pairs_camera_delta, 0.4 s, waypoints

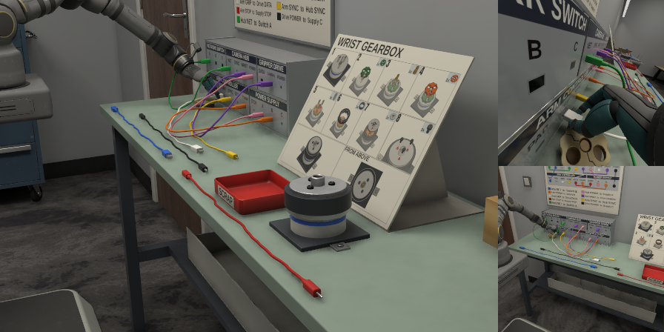R -98 -211 1991, 55 74 39, 39 18 -90, 5, tips 14 26 104, 13 49 105, 6 38 53. Base. Camera 1224, -4 -95 -30

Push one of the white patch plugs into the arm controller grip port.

position x=+10 y=-3 z=+8 rotation rx=+0.2 ry=-0.2 rz=-0.2 grip=-5 thumb thumb_x=+2 thumb_y=+30 thumb_z=-14 index index_x=+7 index_y=-30 index_z=-17 middle middle_x=+0 middle_y=+0 middle_z=+0 | base forward=+0 left=+0 turn_left=+0.0
